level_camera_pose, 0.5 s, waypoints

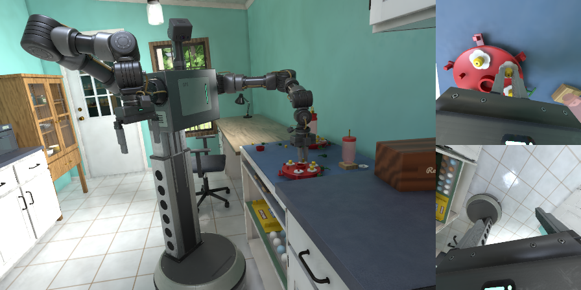R -252 171 750, 0 100 0, -61 0 -79, 110. L 374 410 1156, 0 100 0, 97 0 23, 16. Base. Camera 481, -2 25 97, 100 10 0
R437543437500600500439500421110 L593603539500600500597500523016 B500500500

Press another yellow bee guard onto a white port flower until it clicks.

L593604539500600500597500523000
